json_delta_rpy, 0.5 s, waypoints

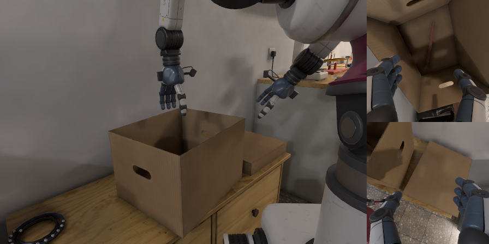R 588 42 266, 32 52 -79, 93 -32 17, 111, tips 0 -65 145, 23 64 147, 0 64 147, -23 64 147. L 447 392 307, -2 -4 -100, -87 -50 4, 112, tips 0 66 145, 23 -64 147, 0 -64 147, -23 -64 146. Camera -296 308 492, 95 7 -31, 7 -100 -3

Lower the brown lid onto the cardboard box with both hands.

{"right": {"position": {"x": 2.1, "y": 0.9, "z": -31.7}, "rotation": {"roll": 6.7, "pitch": 12.1, "yaw": -42.6}, "grip": 0.89, "thumb": {"thumb_x": 0.0, "thumb_y": -0.9, "thumb_z": -0.4}, "index": {"index_x": 0.0, "index_y": 0.4, "index_z": -0.1}, "middle": {"middle_x": 0.0, "middle_y": 0.4, "middle_z": -0.1}, "ring": {"ring_x": 0.0, "ring_y": 0.5, "ring_z": -0.1}}, "left": {"position": {"x": 104.0, "y": -67.2, "z": 12.8}, "rotation": {"roll": -7.1, "pitch": 5.0, "yaw": 5.9}, "thumb": {"thumb_x": 0.0, "thumb_y": 0.8, "thumb_z": -0.3}, "index": {"index_x": 0.0, "index_y": 0.2, "index_z": 0.3}, "middle": {"middle_x": 0.0, "middle_y": 0.0, "middle_z": -0.2}, "ring": {"ring_x": 0.0, "ring_y": 0.2, "ring_z": 0.3}}}
